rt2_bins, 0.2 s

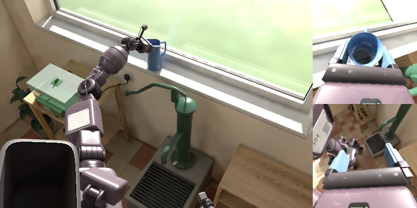R 499 -64 1147, -32 78 -54, 92 39 2, 94. L 573 918 1097, 82 33 -47, 36 -93 -2, 74. Camera 352 -381 2127, 11 63 -77, 98 -22 -5

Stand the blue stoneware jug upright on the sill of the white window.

0 128 128 128 128 128 128 0 129 129 126 128 128 128 0
